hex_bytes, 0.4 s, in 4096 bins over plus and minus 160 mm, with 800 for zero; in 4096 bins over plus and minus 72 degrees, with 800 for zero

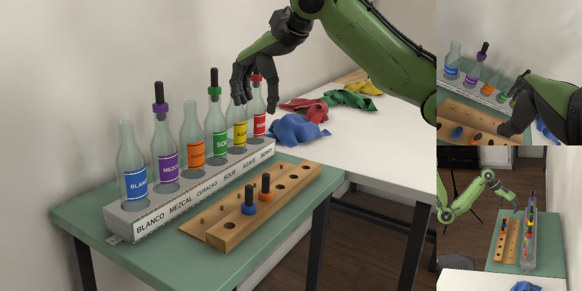R 67 197 687, 0 100 1, -67 0 74, 64, tips 15 7 125, 21 86 126, 4 86 125, -13 86 121. Base. Camera 1237, 0 38 92, 100 1 0

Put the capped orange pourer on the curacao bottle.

828666C607FF803706562800800800800800800800800800800800800800800800
